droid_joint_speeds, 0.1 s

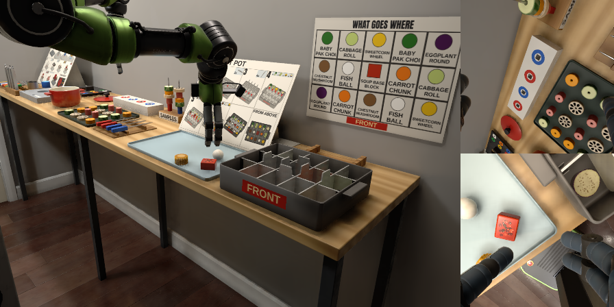R joints 22 -17 105 37 -71 110, 381 -274 111, 0 0 -100, -76 -65 0, 47, tips 0 -33 145, 12 31 147, -12 32 146. L joints 5 30 70 -4 -108 -1, 705 293 252, 53 10 -84, -84 -5 -54, 126, tips 0 75 145, 12 -74 147, -12 -74 147. Torso joints 816. Base. Camera -323 -709 369, 83 44 -35, 48 -88 1

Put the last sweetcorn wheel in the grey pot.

[-0.19, 0.09, -0.08, 0.04, -0.30, -0.38, 0.63, 0.000, 0.000, 0.000, 0.000, 0.000, 0.000, 0.000, 0.000, 0.000, 0.00, 0.00, 0.00, 0.00, 0.00, 0.00, 0.00, 0.000, 0.000, 0.000, 0.000, 0.000, 0.000, 0.000, 0.000, 0.000, 0.000, 0.000, 0.000, 0.00]
